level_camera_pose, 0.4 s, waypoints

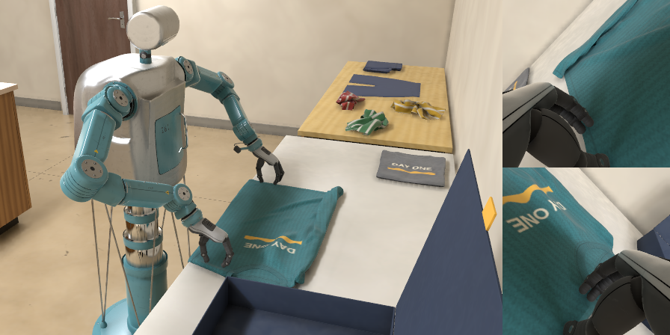R -92 861 1355, 2 100 0, 96 -2 -28, 40, tips 15 19 125, 21 75 125, 4 75 126. L 82 862 1935, 2 100 -1, -96 2 28, 41, tips 15 -19 124, 21 -74 125, 4 -75 125. Base. Camera 890, 1 39 92, 100 -1 0
R477715589502600500596498472040t500500500i500500500m500500500 L520716734502600499404502528041t500500500i500500500m500500500 B500500500

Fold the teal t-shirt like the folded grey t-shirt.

R477719589503600499596497472040 L522719733503600499404503528041
